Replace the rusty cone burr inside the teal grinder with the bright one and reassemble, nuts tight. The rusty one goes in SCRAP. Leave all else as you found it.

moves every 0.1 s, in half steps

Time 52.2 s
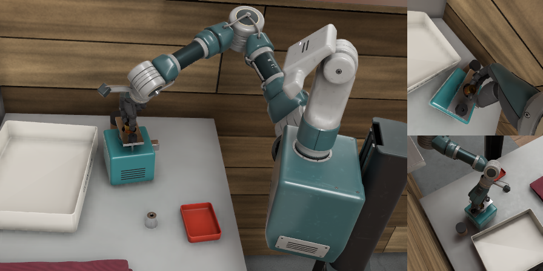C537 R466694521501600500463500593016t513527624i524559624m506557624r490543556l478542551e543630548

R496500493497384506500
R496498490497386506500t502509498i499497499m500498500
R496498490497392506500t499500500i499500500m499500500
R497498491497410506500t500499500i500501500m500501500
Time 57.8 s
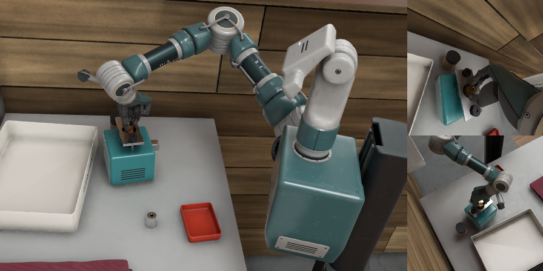C537 R467694521500600501528499596016t513527625i523559625m506557624r490543556l478542551e528627539

R496502498498386504500
R496502496497384503500
R494502494497384503500e593548563
R496500493498384504500
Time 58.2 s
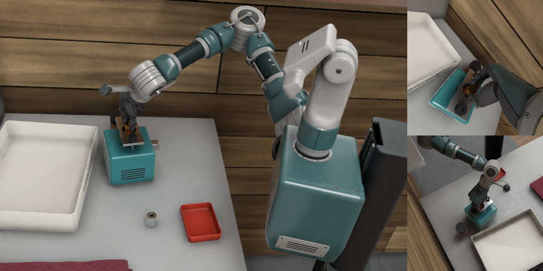C537 R466694522501600500452500588016t514527624i524559625m506557624r490543555l478542551e543630549

R496500493497386506500t504519495m500496498
R496498490497388506500t502509498i499497499m500498499
R497498489496392504500t499500500i500499500m500501500
R499498490498412504500t500499500i500501500
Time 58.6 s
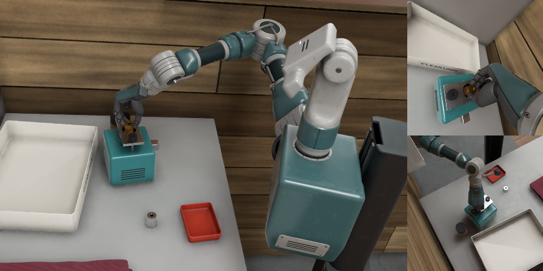C537 R465694522501600500408500539017t515527625i524560625m506558624r490543555l478542551e560641557

R500498492498450504500t500498500i500502500m500501500
R503498494500500503500t500499500m500502500
R503498497500552500500t500498500i500504500m500503500e479506498
R504498499500588500500t501497499i500506500m500510500r500499502l500499501
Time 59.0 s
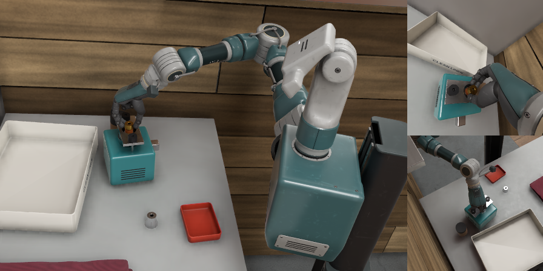C537 R465694521500600500403500523023t514524625i524563625m506561625r490543555l478542551e561643557

R504498499500608500500t501499499i500506500m500511500r500498506l500498505
R504496499501616499500t501501500m500507501r500498505l500498504
R504496499503620497500i500502501m500501501r500499507l501499506e398456456
R504496499503620497500r500499505e397458447
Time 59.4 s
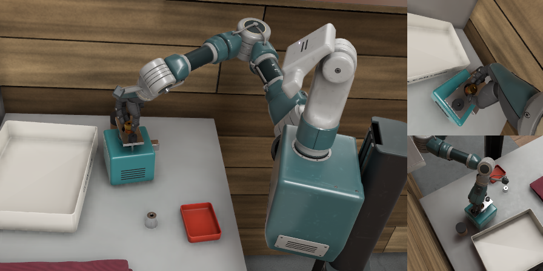C537 R466694521500600499445500584031t515523624i524569625m506570625r490541562l478539556e545637552

R503496500503620497500t500501500r500499504l501500504
R503498500501622499500r500500502e415466440
R504500499501622499500r500500501e424464437
R503496497503620497500e435462438
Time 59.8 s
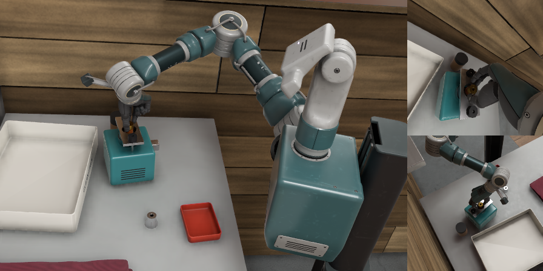C537 R466694521499600500525500597030t515524624i524569626m506569625r490540566l479539559e528630540

R503498497502618496500e446484449
R501496499501618499500
R501498499501618499500
R503498497501618499500e478522491
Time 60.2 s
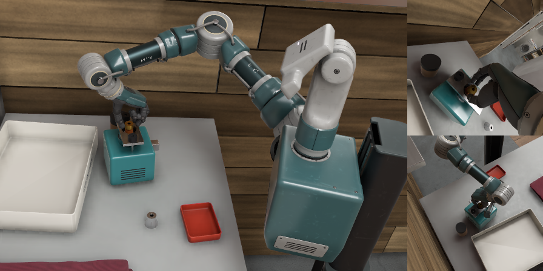C537 R466693521500600500588500548030t515524624i524569626m506569625r490540566l479539559e519630533

R502500496501618499500
R502498496501618499500
R502498496500618500500
R503498497500618500500
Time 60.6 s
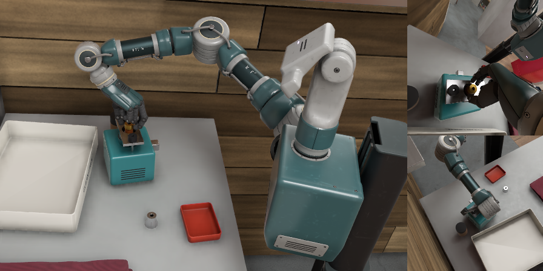C537 R466694520501600500595499470030t515524624i524569626m506569625r490540566l479539559e519634535

R503498497500618500500
R502498496501618499500t500503500i500495500m500496500
R502498493501618499500t500505500i500494500m500495500
R502500493500618500500t500505500i500494500m500495500e593516557
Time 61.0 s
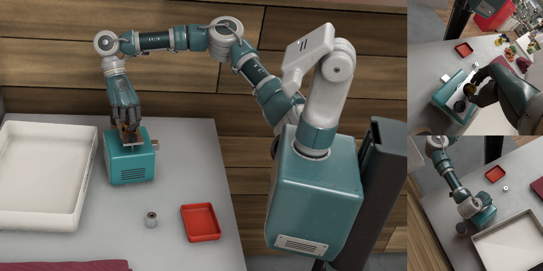C537 R466694520501600500543500410024t515527624i524565626m506566626r490540566l479539559e531636545

R502500496500618500500t500505500i500493500m500494500
R500500494500608500500t500499500i500494500m500495500
R502498493500568503500i500498500m500494500
R502498493500528503500t502506499i499496499m500498499
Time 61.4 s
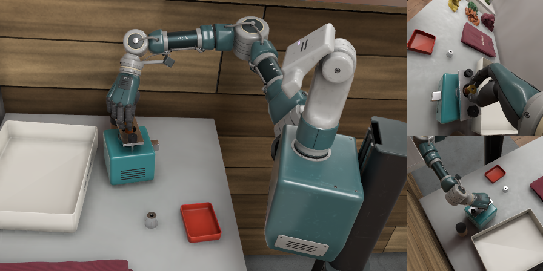C537 R466694520501600499475499403020t514525625i524560626m506561626r490540566l479539559e548638553

Rt502515497i499495498m500497498r500500498l500500498
Rt503521495i499491497m500495497r500500497
Rt502522494m500494497l501500497
R503500494501470501500t502526491i498488495m499492496r500500497
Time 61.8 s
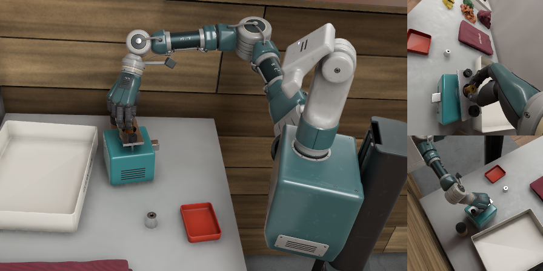C537 R466694520501600499473499404017t515528625i525559626m507560625r490540563l479539557e549638553

R504500496501426501500t503526491m499491496r500500497l501501498
R504500496501392501500i497487495r500500497l500500498
R504500496501382501500r500500497l500500498
R506500497499380501500l500500498
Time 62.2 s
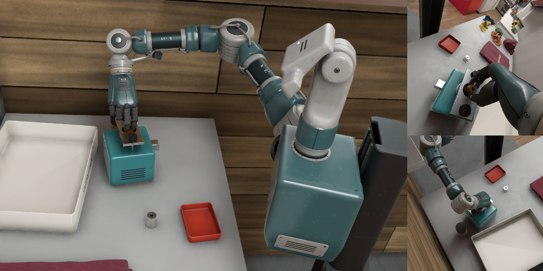C537 R466694520500600500532500405015t514529624i525559626m506559625r490540560l479540555e535638547

R506500497500378500500r500501497l500501498
R506500500500378500500
R506500500501378501500e445486453
R506502500500380500500r499501499l500501498e462464454
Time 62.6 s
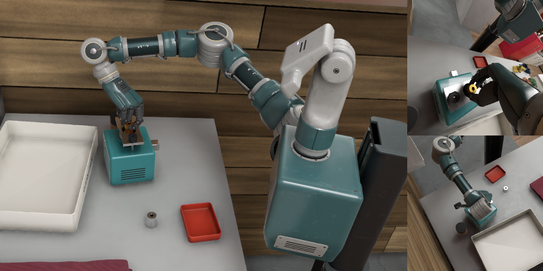C537 R466694520500600500591500459015t514529624i525559626m506559625r490541557l479541553e521638538

R504502502501380501500e474456461
R504502502500380500500
R504502504500380500500r500501499
R503502503500380500500e518478505
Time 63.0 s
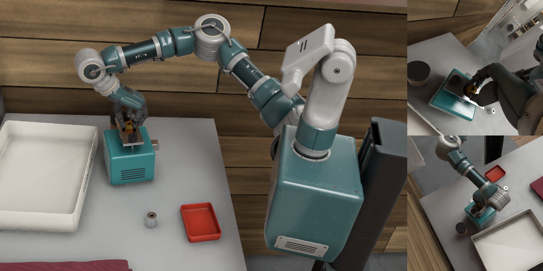C537 R466694520500600500592500539015t514529625i525559625m506559625r490542557l478542551e519631533

R503502503500380503500
R501502501500380503500
R500502503500380503500e552486534
R500502500501382501500
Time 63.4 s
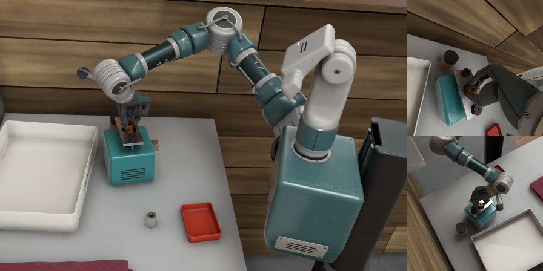C537 R466693521500600500534500594015t514528625i525558625m506559624r490542556l478542551e527626538

R500502500500382503500
R499502499499380501500
R499502496499380501500t504526491m500493497r500501500e596544566
R499502496500380503500
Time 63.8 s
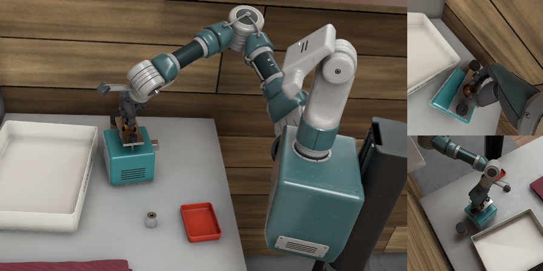C537 R466693521500600500455500589015t513528625i525559625m506559625r490542556l478542551e543630548

R500500494498380504500
R499498493498384504500
R499498493498390504500
R499496493498410504500
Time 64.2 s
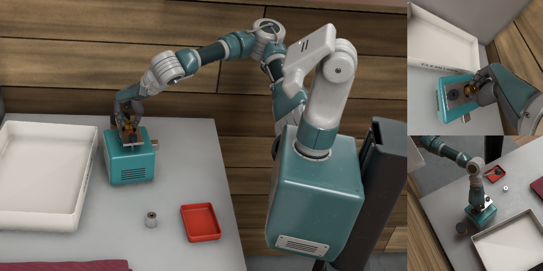C537 R465694521501600501405500531015t513529624i525559625m506560625r490543556l478542551e560640557

R500490494498448504500
R499486496
R499484496
R500486497t506523492m500493497
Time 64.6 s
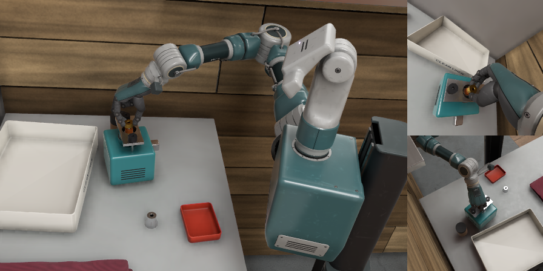C537 R465692521500600500400500508015t512529624i525559625m506560625r490543556l478542551e564643558

Rr500500499
R503494497t506518495i497490496m500495498
Ri497489496
hold
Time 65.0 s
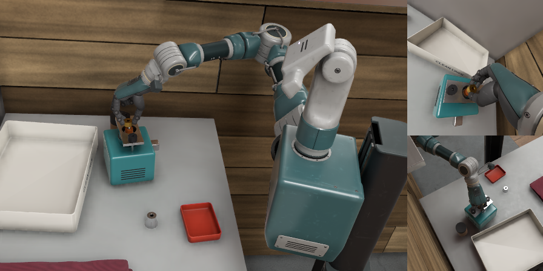C537 R465691520499600500400499508016t514529624i525560626m506560625r490543556l478542551e564643558

hold
hold
R501500499
R503500500
hold
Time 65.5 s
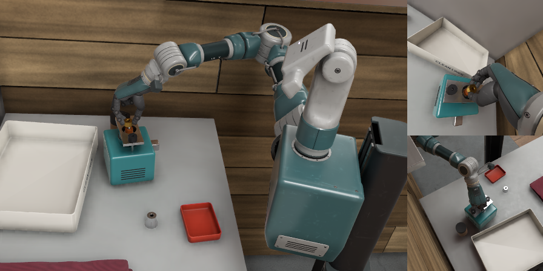C537 R465691521499600500400499509016t515529624i524560626m506560625r490543556l478542551e564643558

hold
hold
R502496496
R500494494
R502490487500502500500e497488497
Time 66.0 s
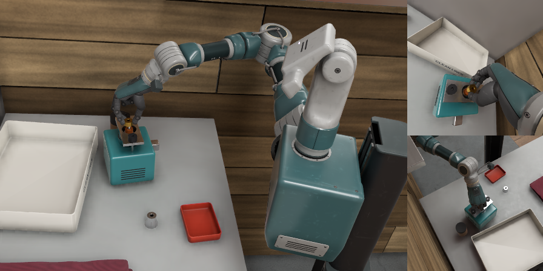C537 R465691520499600500400499509016t515529624i524560626m506560625r490543556l478542551e564643558

R502486479500506500500
R502482459500512500500t503518494
R501484441501518499500
R501494422501524499500
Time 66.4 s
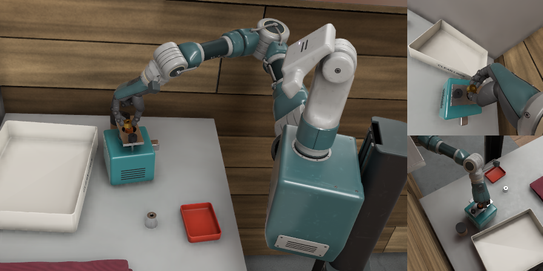C537 R465688514499600500401499516016t514529624i524560626m506560625r490543556l478542551e560638556

R501508408500528497500
R501526402499532499500t503520494i497487495m500494498e413458461
R502542401500532500500t504523492i497485494m500493497e402460449
R502562404501532499500t504525491i497484494m500491496
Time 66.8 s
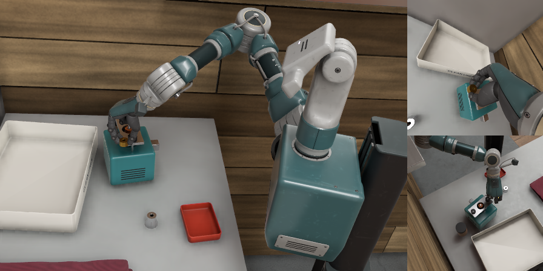C537 R465692495499600500407500536016t514529624i524560626m506560625r490543556l478542551e543629548

R502574410501530499500
R502582424499526499500
R502584438499520501500
R502584456500516500500
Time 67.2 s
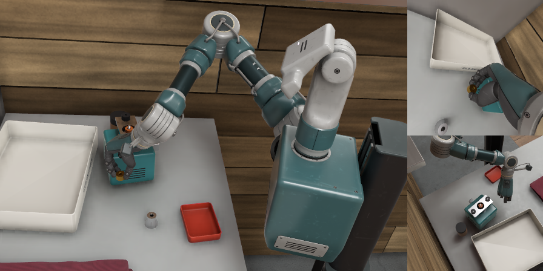C537 R465708479500600500415500552015t513530624i525560626m506560625r490543556l478542551e522631536

R504584472500510500500t505518495i496488496m500495498
R503580486t505517495
R503574494500502500500e473540487
R502560496i497487495e480532491
